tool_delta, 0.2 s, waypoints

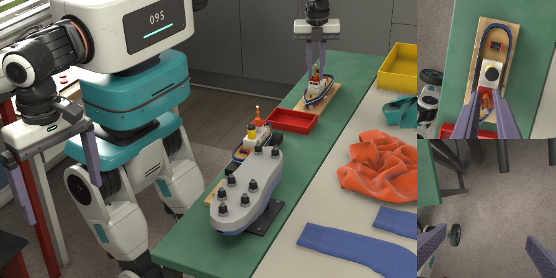R -302 593 810, 0 100 0, -71 0 -71, 128. L 270 745 1569, 0 100 0, 99 0 -15, 21. Base. Camera 1641, -4 52 85, 100 7 0

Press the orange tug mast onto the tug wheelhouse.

R500500500 L500500500500500500519 B500500500
